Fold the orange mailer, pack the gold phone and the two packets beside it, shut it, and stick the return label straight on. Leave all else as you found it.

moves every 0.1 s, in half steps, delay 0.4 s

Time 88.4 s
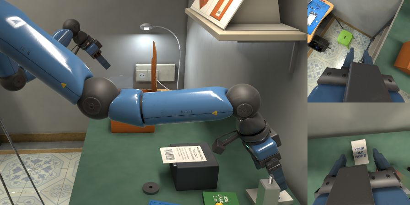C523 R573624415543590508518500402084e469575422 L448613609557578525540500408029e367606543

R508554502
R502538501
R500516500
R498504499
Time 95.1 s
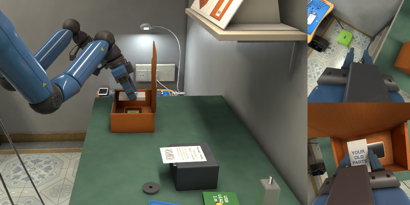C523 R483623539543590501504499400057e421596472 L448613609557578525540500408029e367606543

hold
hold
R500498500500500500513
hold
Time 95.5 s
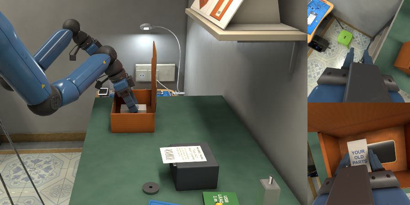C523 R483635540543590502504500400057e420597470 L448613608557578525540500408029e367606543

hold
hold
R500496500
R498460499
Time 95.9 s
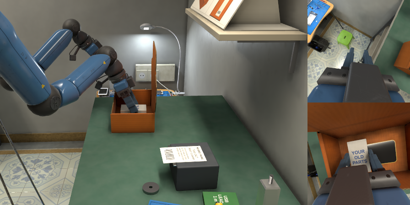C523 R483635540543590502504500400058e420597470 L448613609557578525540500408029e367606543

R494414495
R490404473
R489420447
R497452415498502504500
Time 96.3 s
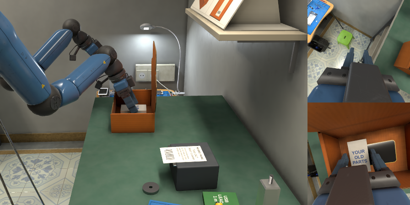C523 R483634540543590502504500400070e420597470 L448613609557578525540500408029e367606543

R510480392499504506500
R519496383499502506500
R520500381499502506500
R520502381
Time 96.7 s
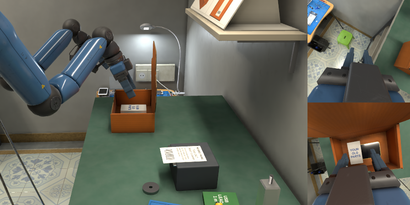C523 R481615532543590502504501400070e420597470 L448613609557578525540500408029e367606543

R520500381498502504500
R522500385500502504500
R529502385
R540502389498504504500
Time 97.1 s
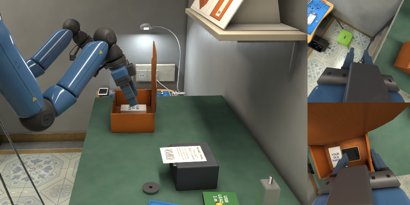C523 R485614507539592502503501400070e419602457 L448613608557578525540500408029e367606543

R552502396
R562502403497502505500
R570502407497502507500
R575500409
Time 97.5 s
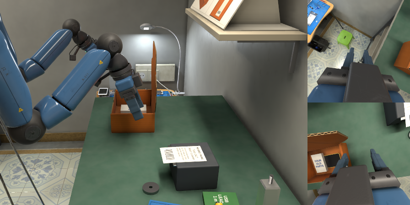C523 R491614482536593502502502400070e416605445 L448613609557578525540500408029e367606543

R577502410499502502500
R574502411499504502500
R575500409499502502500
R576500412499502502500
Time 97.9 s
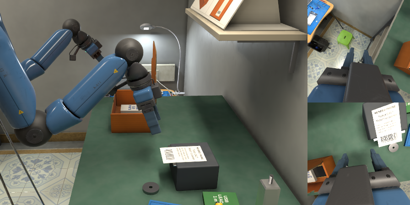C523 R505614460532595500500501400070e422604440 L448613609557578525540500408029e367606543

R576502412499502502500
R577502410499502502500
R576500412499502502500
R574500411499502502500
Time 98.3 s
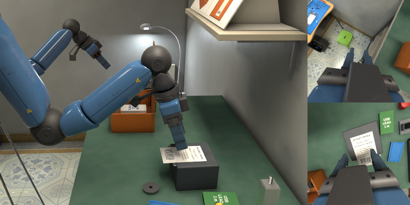C523 R522615440530595500498501400070e434601436 L448613609557578525540500408029e367606543

R573500413499502502500
R551500442
R521498479
hold
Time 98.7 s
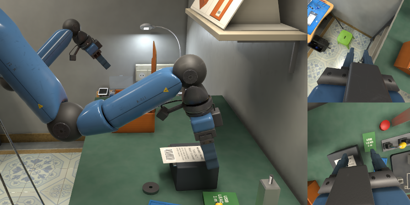C523 R539615420528596500497501400070e448594428 L448613609557578525540500408029e367606543

R498498504
hold
hold
hold
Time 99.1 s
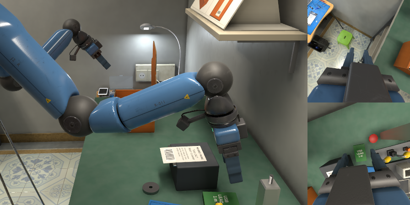C523 R547616410527596500496501400070e457586422 L448613608557578525540500408029e367606543

R502502501
hold
hold
R498526499501500503496
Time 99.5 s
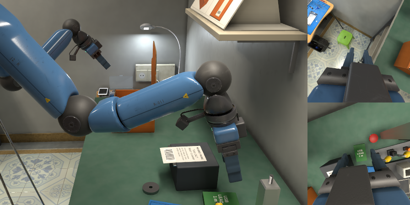C523 R547616410527596499496500400070e457587423 L448613609557578525540500408029e367606543

R498556499499500506500
R498570499
R500566500501500503500
R499564502
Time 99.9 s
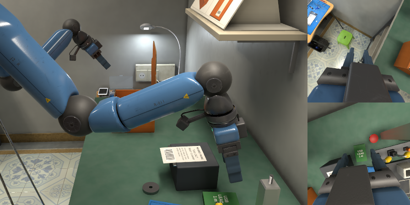C523 R547616410527596499496500400070e457587423 L448613609557578525540500408029e367606543

R499560502
R498542499
R498520499
R500506500
